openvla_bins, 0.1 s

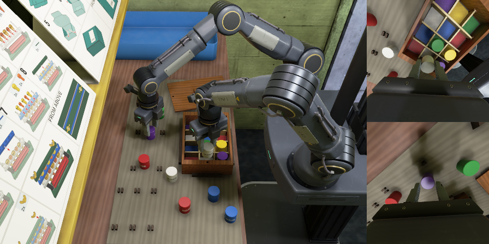R -115 22 1318, 0 68 73, 52 -63 58, 41. L 77 76 1202, 0 68 73, 88 -35 33, 35. Base. Camera 1050, 0 -68 -73

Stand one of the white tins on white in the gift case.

128 129 130 128 128 128 95 128 134 135 128 128 128 2 128 128 128
